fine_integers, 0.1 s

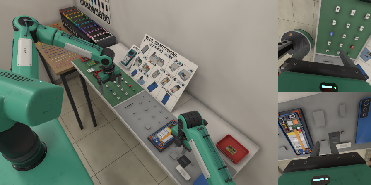R 543 -117 54, -1 0 -100, 1 -100 0, 33. L 486 388 86, 0 0 -100, 100 2 0, 110. Base. Camera 138 -329 839, 43 55 -71, 80 -61 1
54299,-11744,5375,-31374,-152,229,3314,48609,38774,8608,-22023,-22400,73,11000,0,0,0

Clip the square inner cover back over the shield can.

53891,-14806,4201,-31396,-147,266,3314,48613,38778,8596,-22020,-22394,59,11000,1,-2,-3
